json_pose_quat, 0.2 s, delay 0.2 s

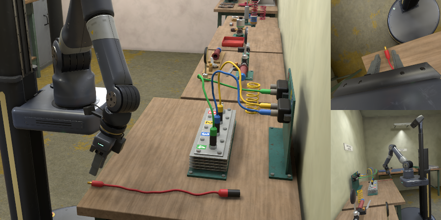R 261 -341 62, -37 1 -93, 4 100 -1, 34. Base. Camera 673 -1360 659, -20 91 -37, 98 21 0
{"arm": {"position": [0.261, -0.341, 0.062], "rotation": [0.190, -0.021, -0.982, 0.000], "gripper": 0.034}, "base": [0.000, 0.000, 0.000]}

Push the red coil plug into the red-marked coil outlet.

{"arm": {"position": [0.262, -0.341, 0.042], "rotation": [0.192, -0.014, -0.981, -0.005]}}
